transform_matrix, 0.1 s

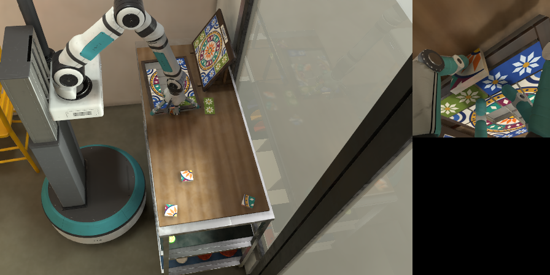R 482 61 48, -1 21 -98, -6 98 21, 65, tips 0 -41 147, 113 -36 129, 24 32 147, -24 32 146, -112 -36 129. Base. Camera 299 -1087 1539, 17 52 -83, 98 -18 9
matrix: -0.998 -0.056 -0.010 0.482 -0.057 0.977 0.207 0.061 -0.002 0.207 -0.978 0.048; gripper: 0.065; thumb: 0.000 -0.041 0.147; index: 0.113 -0.036 0.129; middle: 0.024 0.032 0.147; ring: -0.024 0.032 0.146; little: -0.112 -0.036 0.129
base: 0.000 0.000 0.000

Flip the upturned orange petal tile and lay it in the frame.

matrix: -0.998 -0.056 -0.011 0.481 -0.057 0.977 0.208 0.062 -0.001 0.208 -0.978 0.048; gripper: 0.064; thumb: 0.000 -0.040 0.146; index: 0.112 -0.036 0.130
